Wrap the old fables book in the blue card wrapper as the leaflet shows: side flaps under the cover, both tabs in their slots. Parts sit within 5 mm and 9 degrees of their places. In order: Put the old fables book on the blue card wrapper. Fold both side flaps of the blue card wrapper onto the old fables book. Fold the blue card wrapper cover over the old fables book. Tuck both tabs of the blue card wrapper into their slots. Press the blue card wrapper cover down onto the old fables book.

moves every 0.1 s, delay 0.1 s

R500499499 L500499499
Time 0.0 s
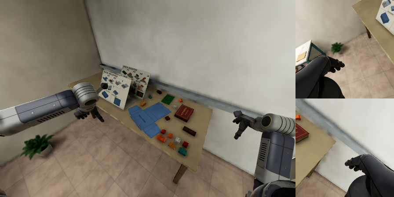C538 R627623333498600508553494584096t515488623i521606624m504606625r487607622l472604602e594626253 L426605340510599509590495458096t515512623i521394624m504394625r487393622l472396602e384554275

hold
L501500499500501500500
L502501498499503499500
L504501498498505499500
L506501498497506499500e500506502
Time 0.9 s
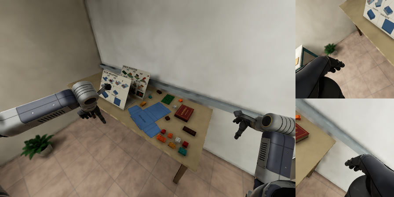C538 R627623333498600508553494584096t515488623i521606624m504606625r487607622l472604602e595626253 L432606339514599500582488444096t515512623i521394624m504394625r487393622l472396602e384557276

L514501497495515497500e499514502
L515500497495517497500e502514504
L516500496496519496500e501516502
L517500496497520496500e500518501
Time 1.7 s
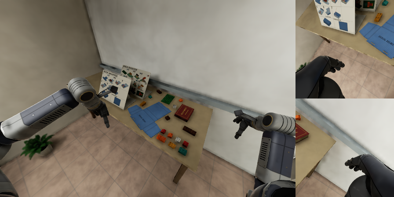C538 R627623333498600508553494584096t515488623i521606624m504606625r487607622l472604602e595626253 L446606335518596478535473410096t515512623i521394624m504394625r487393622l472396602e385570277

L516495495502527495500e505524501
L516494496504527495500e506525501
L515493497505528494500e507526500
L515492497507529493500e508527499
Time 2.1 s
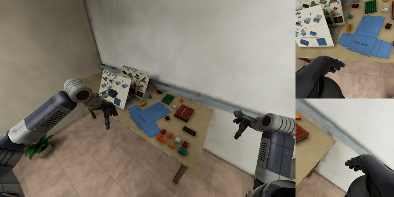C538 R627623333498600508553494584096t515488623i521606624m504606625r487607622l472604602e594626253 L454604334515595475493475403096t515512623i521394624m504394625r487393622l472396602e387581278

L515490497510529492500e510529499
L515488498513528491500e513533499
L517486498516528489500e517536498
L518484498520527486500e523540496
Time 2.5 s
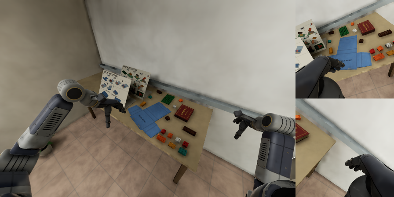C538 R627623333498600508553494584096t515488623i521606624m504606625r487607622l472604602e595626253 L461599334519597484450495414096t515512623i521394624m504394625r487393622l472396602e391594277

L518482498521523482500e530544495
L516483498520517480500e535544493
L513485497517511479500e538542490
L508488497515506479500e540539486
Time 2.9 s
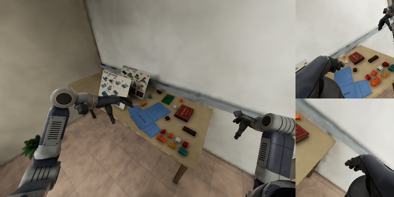C538 R627623333498600508553494584096t515488623i521606624m504606625r487607622l472604602e594626253 L469592334543590504430536438096t515512623i521394624m504394625r487393622l472396602e404613275

L502492496513503479500e541536482
L496498497511499480500e540532477
L492505496509496482500e539528473
L488511495508494484500e538524470
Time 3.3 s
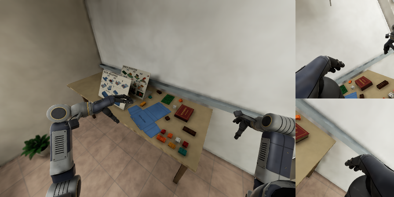C538 R627623333498600508553494584096t515488623i521606624m504606625r487607622l472604602e594626253 L470589333571568521449569450096t515512623i521394624m504394625r487393622l472396602e426632263

L484517495506492486500e536520467
L481523493504490488500e532516464
L479529491503488491500e529512461
L477533488502487495500e526508460
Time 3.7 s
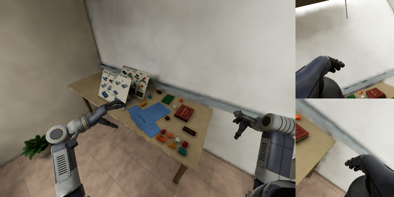C538 R627623333498600508553494584096t515488623i521606624m504606625r487607622l472604602e594626253 L464597332578553535468580450096t515512623i521394624m504394625r487393622l472396602e438638251

R499499499 L476536484500487497500e523504460
L475538481498487500500
L474539478497487503500
L472538475497487505500e512496461
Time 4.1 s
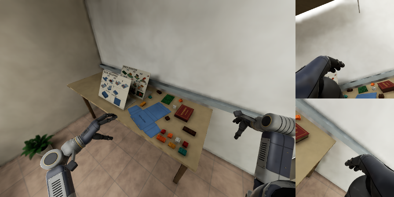C538 R626623333498600508553494584096t515488623i521606624m504606625r487607622l472604602e594626253 L451615324568552551482580443096t515512623i521394624m504394625r487393622l472396602e450640228

L472537473496488507500e508493461
L473535470495490509500e505491463
L472532468495490510500e503490465
L471528468495491511500e501489467
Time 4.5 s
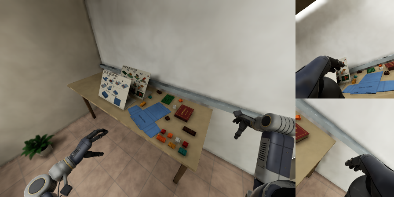C538 R626623333498600508553494584096t515488623i521606624m504606625r487607622l472604602e594626253 L440630313553562558483575436096t515512623i521394624m504394625r487393622l472396602e453638215

L472524468494493512500e499487470
L473520468494494513500e497486471
L473517469495495513500e496487473
L474513471495495513500e496487476
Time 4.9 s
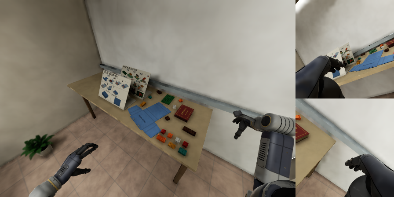C538 R626623333498600508553494584096t515488623i521606624m504606625r487607622l472604602e594626254 L425642298531576557476564427096t515512623i521394624m504394625r487393622l472396602e452631198

L475509472495496512500e495487478
L477507475496498511500e494487481
L479505478496498511500e494488484
L481503480496498510500e495489485
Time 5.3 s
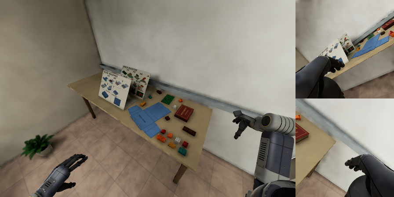C538 R626623333498600508553494584096t515488623i521606624m504606625r487607622l472604602e594626254 L414645287514584552469554422096t515512623i521394624m504394625r487393622l472396602e450625189

L484501483497499509500e495491488
L487499486498500508500e496492491
L489499489498500506500e497493493
L491500492498500504500e497495494
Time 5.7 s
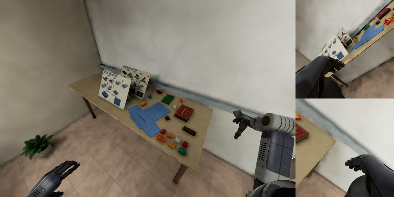C538 R626623333498600508553494584096t515488623i521606624m504606625r487607622l472604602e594626254 L408645281504587549464547420096t515512623i521394624m504394625r487393622l472396602e449622185

L494500494499500503500e498497496
hold
L499500499
hold
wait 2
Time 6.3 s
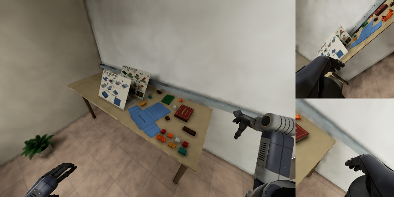C538 R626623333498600508553494584096t515488623i521606624m504606625r487607622l472604602e594626254 L406645279501588548462545419096t515512623i521394624m504394625r487393622l472396602e448621184

Rt500498499i500503498m500501499
Rt500491496i500511495m500507497r500504498l500501499
Rt498484491i500517490m500514492r500511493l499507495
Rt500482488i500521485m500520486r500515491l499511492
Rt502485488m500513489r500515489l498518484
Rt502491492i500509491m500509492
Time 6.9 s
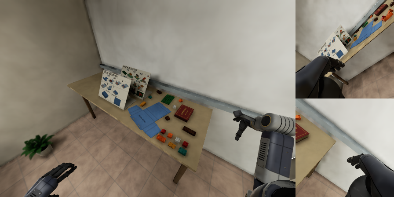C538 R626623333498600508553494584096t514472615i521621617m504620617r487617615l472609599e594626254 L406645279501588548462545419096t515512623i521394624m504394625r487393622l472396602e448621184

Ri500504495m500505496r500507494
Rt498499498r500506495
Rt499500499l499504496
B504502494
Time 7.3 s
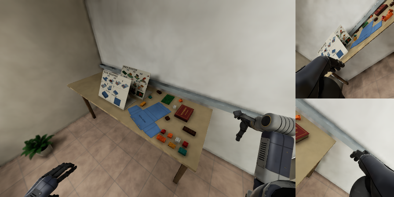C538 R626623333498600508553494584096t516464607i521629607m504630609r487629606l471620589e594626254 L406645279501588548462545419096t515512623i521394624m504394625r487393622l472396602e448621184

Rl499504496 B513506482
Rl499503496 B524511468
B534516455
B542519445
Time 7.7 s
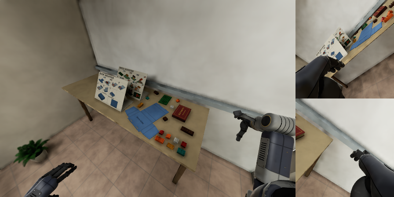C537 R626623334498600509553494584096t515464606i521630607m504630608r487631604l470624585e593626255 L405645280501587549462545419096t515512623i521394624m504394625r487393622l472396602e447621185

B548521437
B552522431
B554523429
B553522430
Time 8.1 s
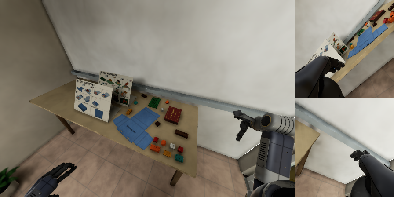C538 R627623334498600508553494584096t515464606i521630607m504630608r487631604l469625583e595626254 L406645279501588548462545419096t515512623i521394624m504394625r487393622l472396602e448621184

B549520434
B543518442
B536516452
B527513463
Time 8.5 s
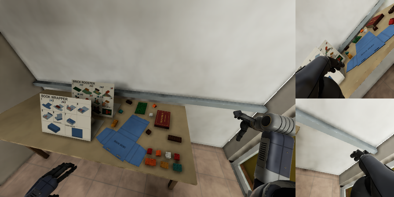C538 R627623333498600508553494584096t515464606i521630607m504630608r487631604l469625583e595626253 L406646279501588548462545419096t515512623i521394624m504394625r487393622l472396602e448620183

B517508477
B506503491
hold
hold
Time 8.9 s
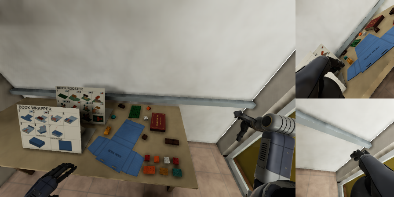C538 R627623333498600508553494584096t515464606i521630607m504630608r487631604l469625583e595626252 L406646278501588548462545419096t515512623i521394624m504394625r487393622l472396602e448620182

hold
hold
hold
hold
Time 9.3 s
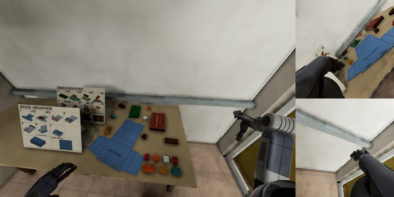C538 R626623333498600508553494584096t515464606i521630607m504630608r487631604l469625583e594626254 L406645279501588548462545419096t515512623i521394624m504394625r487393622l472396602e448621184

hold
hold
R499499500
R497500503500498499500
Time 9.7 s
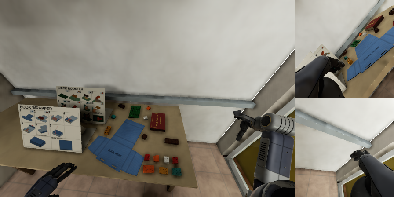C538 R626623334498600508553494584096t515464606i521630607m504630608r487631604l469625583e594626254 L406645279501588548462545419096t515512623i521394624m504394625r487393622l472396602e448621184

R494501507499494498500e499500506
R490501512498491498500e498499511
R486502518498487497500e497499514
R481503523498483496500e495499518
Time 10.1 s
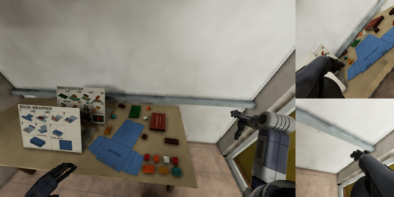C538 R623624338500600506544495590096t515464606i521630607m504630608r487631604l469625583e594626258 L406645279501588548462545419096t515512623i521394624m504394625r487393622l472396602e448621184

R477504527498480495500e493499521
R471504530498477494500e490498523
R465505532498474493500e487498525
R460507534499472493500e484498527
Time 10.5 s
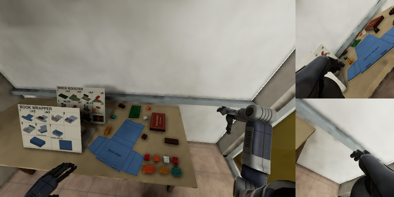C538 R612626351506600503511496599096t515464606i521630607m504630608r487631604l469625583e589625268 L406645279501588548462545419096t515512623i521394624m504394625r487393622l472396602e448621184

R454508535500470493500e481499527
R448508535501469492500e478498527
R444508533501468492500e475498526
R440508529502467493500e473497524
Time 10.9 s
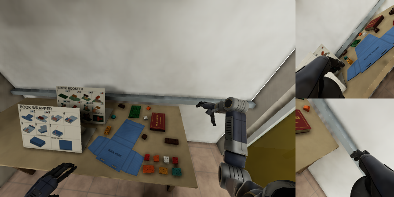C538 R591630367515598508465498594096t515464606i521630607m504630608r487631604l469625583e580624281 L406645279501588548462545419096t515512623i521394624m504394625r487393622l472396602e448621183

R436509526504468494500e471498521
R435509522505469495500e469498518
R435509517505470495500e469498516
R436509513505471496500e470498513
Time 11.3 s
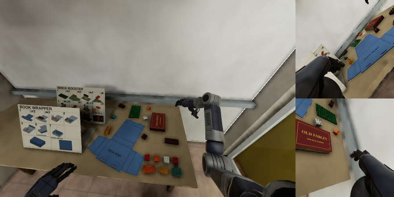C538 R566634378518597519428499570096t515464606i521630607m504630608r487631604l469625583e570623287 L406645279501588548462545419096t515512623i521394624m504394625r487393622l472396602e448621183

R440509508505474497500e472498510
R445508504505477498500e475498506
R452507501504480499500e478498505
R460505499504484499500e481498503
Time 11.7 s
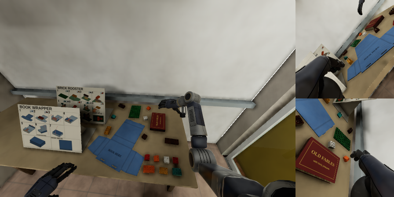C538 R536638383511594533405500531096t515464606i521630607m504630608r487631604l469625583e555622292 L406645279501588548462545419096t515512623i521394624m504394625r487393622l472396602e448621183

R469504498503488499500e486499502
R479503498502492500500e491499501
R490501499501496501500e495499501
hold
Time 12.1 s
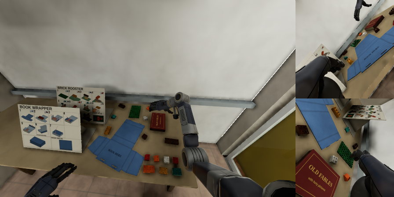C538 R524640383506592538401500515096t515464606i521630607m504630608r487631604l469625583e551621293 L406646279501588548462545419096t515512623i521394624m504394625r487393622l472396602e448620183

hold
R501499499
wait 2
R501498498
hold
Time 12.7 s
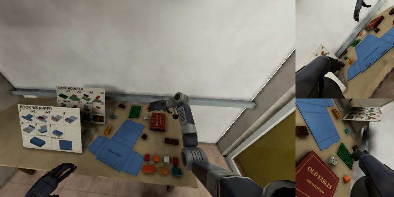C538 R524640383505592538401500515096t515464606i521630607m504630608r487631604l469625583e551621293 L406646279501588548462545419096t515512623i521394624m504394625r487393622l472396602e448621183

hold
R499508499t500501502i500498502m500498502r500498502l500499502
R498517500t500504505i500495505m500495505r500495505l501496505
R497525500501499499500m500495504
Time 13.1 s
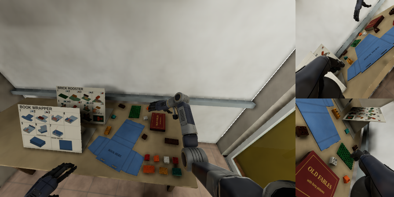C538 R524641383506592538401500515096t515464607i521629607m504630609r487631605l469625583e551622292 L406646279501588548462545419096t515512623i521394624m504394625r487393622l472396602e448620183

R497530500t500503501i500499500m500498500
R498532499t500507504i500496502m500497501
R499531499t500501500i500499501m500499500r500499500
R499531499t500502501i500497502m500498501
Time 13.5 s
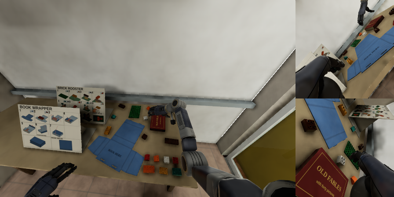C538 R522656383506592539401501514096t515471612i521624611m504625612r487626609l470621588e550625288 L406646279501588548462545419096t515512623i521394624m504394625r487393622l472396602e448621183

R499530500t500505503i500495503m500497502
R499525499500499500500t500507504
R500517499t500504503m500499501
R500508499t500494497i500505498m500503499
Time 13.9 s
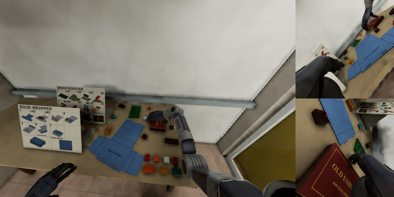C538 R522668383506592539401501513096t515474614i521619615m504622614r487625609l470621588e550626287 L406646279501588548462545419096t515512623i521394624m504394625r487393622l472396602e448620183

R500504499t501493497i500506497
Rt502494497
Rt502497498i500501499
Rt501500499i500494504m500496503r500496503l501498503
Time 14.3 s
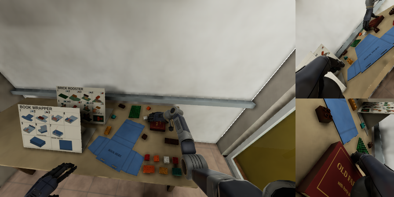C538 R522670383506592539401501513096t515467610i521625612m504625613r487625609l470621588e550626287 L406646279501588548462545419096t515512623i521394624m504394625r487393622l472396602e448621183

Rt501501500m500495504r500496504l501497503
Ri500495504m500495504r500496504l501496504
Ri500495504m500495504r500495504l501495505
Ri501500500m500495504r500494504l500495505
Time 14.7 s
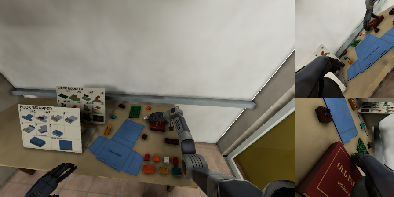C538 R522670383506592539401501513096t515467610i521619616m504619617r487621613l472616594e550626287 L406646279501588548462545419096t515512623i521394624m504394625r487393622l472396602e448621183

Ri500500499m500494503r500494504l500495504
Rm500494503r500494503l500495504
Rm500494503r500494503l500492505
Rt500501501i500501500m500501500r500497502l500494504
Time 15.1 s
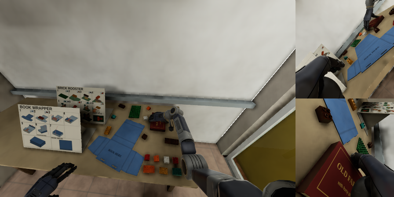C538 R522670383506592539401501513096t515467610i521619615m504613622r488613618l472607601e550626287 L406646279501588548462545419096t515512623i521394624m504394625r487393622l472396602e448621183

Rt500507504i500497501m500499499r500499500l500502498
R501498499t500508505i500496502m500498500r500499500
R501489499t500508505i500496502m500497501r500498501
R500477500t500507504i500497502r500499500
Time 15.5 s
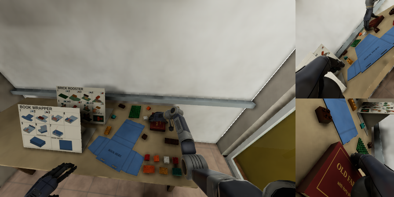C538 R522669383506592538401501513096t515473614i521617617m504612622r487612618l473606601e550626287 L406646279501588548462545419096t515512623i521394624m504394625r487393622l472396602e448621183

R500465500t500508504i500495503m500495502r500499501l499501500
R501459499t500509503i500494503m500494502r500499500l499499501
R501459499t501509503i500493503m500494502
R500475499t500496499i500500501m500498502r500495502l500496503
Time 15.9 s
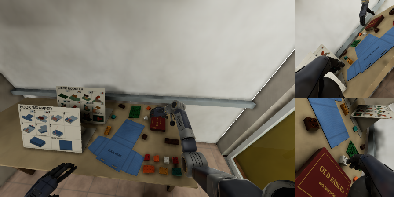C538 R522651383506592539401501513096t515485620i521609621m504606624r488610619l472605602e550624290 L406646279501588548462545419096t515512623i521394624m504394625r487393622l472396602e448620183

R500492500t500499501i500502501m500497501r500497502
Rt500500502i500501501m500494501r500497502
Rt500504503i500495503m500495500r500496501
Rt500505503i500493503m500495500r500494500
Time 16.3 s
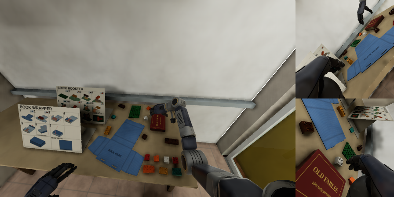C538 R522650383506592539401501513096t515484621i521610622m504600626r488606622l472602604e550623291 L406646279501588548462545419096t515512623i521394624m504394625r487393622l472396602e448621183

Rt500507503i500494503m500496500r500495500
Rt500506502i500496502m500495500r500495500l500504498
Rt500504501i500497501m500495500r500495500
Rt500505501i500495501m500495500r500495500
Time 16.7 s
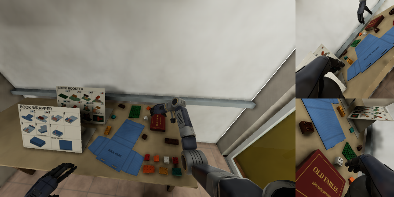C538 R522650383506592539401501513093t515491624i521603625m504594625r488598622l472605602e550623291 L406646279501588548462545419096t515512623i521394624m504394625r487393622l472396602e448620183

Rt500506500i500494500m500495500r500495500
Rt500505500m500495500r500495500
Rt500504500i500497500m500495500r500495500
Rt500505500i500495500m500495500r500495500
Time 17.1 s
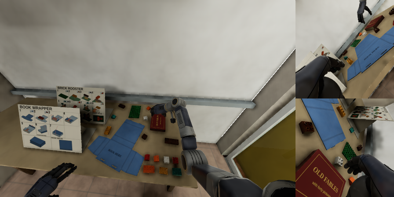C538 R522650383506592539401501513080t515498624i521596625m504588625r488592621l472605602e550623291 L406646279501588548462545419096t515512623i521394624m504394625r487393622l472396602e448621183

Rt500505500m500495500r500495500
Rt500505500i500496500m500495500r500495500
Rt500505500i500496500m500495500r500495500
Rt500505500i500496500m500495500r500495500
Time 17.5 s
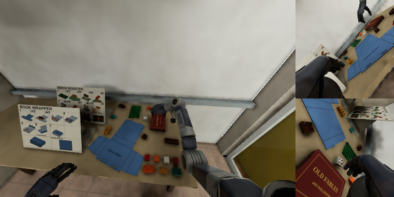C538 R522650383506592539401501513067t515504624i521590626m504582625r488585621l472605602e550623291 L406646279501588548462545419096t515512623i521394624m504394625r487393622l472396602e448621183

Rt500504500i500496500m500495500r500495500
Rt500504500i500496500m500495500r500495500
Rt500504500i501496500m500495500r500495500
Rt500504500i501496500m500495500r500495500
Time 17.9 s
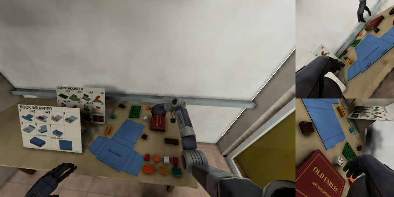C538 R522650383506592539401501513058t515508624i521586625m504576625r488580621l472605602e550623291 L406646279501588548462545419096t515512623i521394624m504394625r487393622l472396602e448621183

Rt500504500i500495500m500495500r500495500
Rt500504500i500495500m500495500r500495500
Rt500504500i500495500m500495500r500495500
Rt500504500i500495500m500495500r500495500
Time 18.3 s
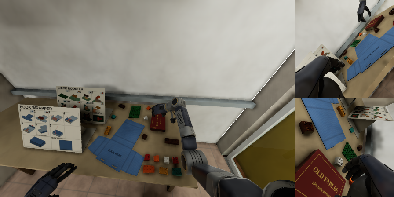C538 R522650383506592539401501513045t515514624i521579626m504569625r488573621l472605602e550623291 L406646279501588548462545419096t515512623i521394624m504394625r487393622l472396602e448621183

Rt500504500i500495500m500495500r500495500
Rt500504500i500495500m500495500r500495500
Rt500504500i500495500m500495500r500495500
Rt500504500i500495500m500495500r500495500
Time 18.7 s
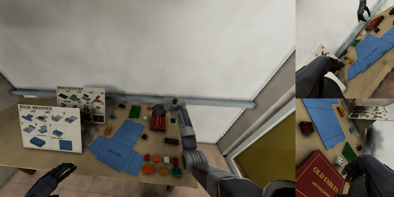C538 R522650383506592539401501513034t515519624i521573626m504562626r488566622l472605602e550623291 L406646279501588548462545419096t515512623i521394624m504394625r487393622l472396602e448621183

Rt500504500i500494500m500495500r499495500
Rt500504500i500494500m500495500r499495500
Rt500504500i500494500m500494500r500495500
Rt500504500i500494500m500494500r500495500
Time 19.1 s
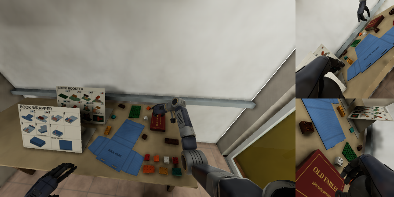C538 R522650383506592539401501513022t515523625i521565626m504556626r487560622l472605602e550623291 L406646279501588548462545419096t515512623i521394624m504394625r487393622l472396602e448621183

Rt500504500i500494500m500495500r500495500
Rt500499500i500506500m500512500r500512500l500476508
Rt500490500i500510500m500525500r500518500l500477507
Rt500481500i500524500m500527501r501523500l500493503
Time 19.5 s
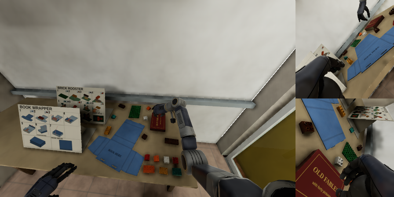C538 R522650383506592539401501513022t515525625i521565626m504559626r487564622l472591608e550623291 L406646279501588548462545419096t515512623i521394624m504394625r487393622l472396602e448621183

Rt500477500i500523501m500524500r500524500l501507499
Rt500478500i500529499m500524500r500523501l501514496
Rt500476496i500527495m500525498r500527497l500518491
Rt500476492i500524490m500528492r500526493l500521487
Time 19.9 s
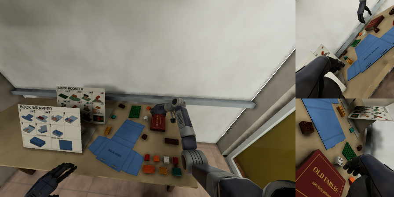C538 R522650383506592539401501513092t515494624i521603625m504598626r487599622l472601604e550623291 L406646279501588548462545419096t515512623i521394624m504394625r487393622l472396602e448621183

Rt502476489i500523486m500528486r500527486l498523481
Rt501478485i500519486m500523484l498515486
Rt498486489
Rt498494493i500506495m500506495r500507494l499504495
